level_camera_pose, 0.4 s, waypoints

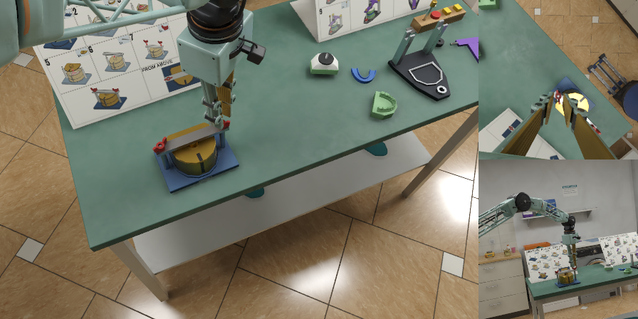R -35 681 500, 0 100 0, -48 0 -88, 26. Camera 832, 1 87 49, 100 -1 0
R491670375500600500452500412026

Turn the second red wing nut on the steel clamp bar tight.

R487651369500600500452500413060
